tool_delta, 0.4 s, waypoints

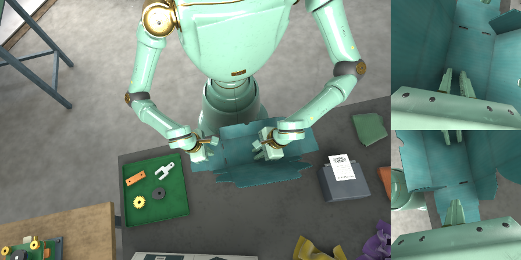R -66 898 297, 39 92 3, 14 -3 -99, 0. L 108 924 294, -43 90 -7, -13 1 99, 19. Base. Camera 941, -13 91 40, 99 14 0

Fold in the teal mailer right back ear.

R471569488485507493500 L494503511499499500501 B500500500
